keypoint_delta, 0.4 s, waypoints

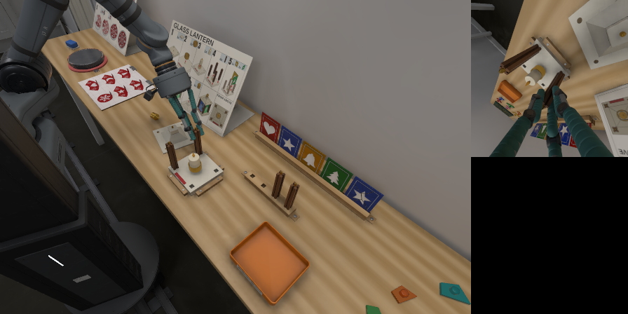R -115 577 594, 37 82 -43, -53 57 63, 21. Base. Camera 1490, 2 76 65, 100 -2 0

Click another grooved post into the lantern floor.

R499499500505494493494506506 B500500500
